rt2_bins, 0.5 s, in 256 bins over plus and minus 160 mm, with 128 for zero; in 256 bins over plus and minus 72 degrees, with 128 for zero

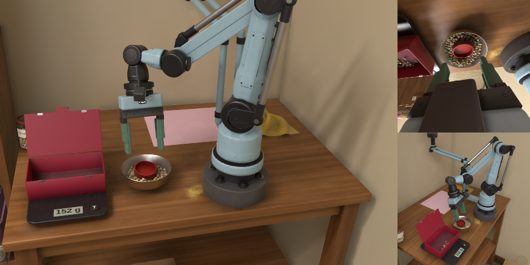R 209 -75 916, -2 34 -94, -100 -7 0, 68. Camera 335 819 1450, -24 -84 -48, -97 25 5

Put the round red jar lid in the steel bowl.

0 127 128 177 128 128 128 71
